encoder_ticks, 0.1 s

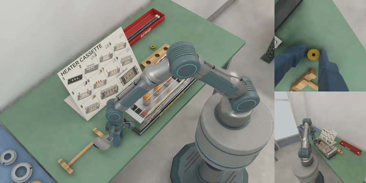R joints -53 40 100 11 37 13, 359 475 19, -6 10 -99, -51 85 12, 38. Torso joints 173. Base. Camera -171 858 1347, 41 -41 -82, -72 -69 -2
1450,2508,3188,2169,2468,2200,38,173,0,0,2048

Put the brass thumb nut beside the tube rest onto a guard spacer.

1452,2511,3190,2171,2463,2197,38,173,0,0,2048
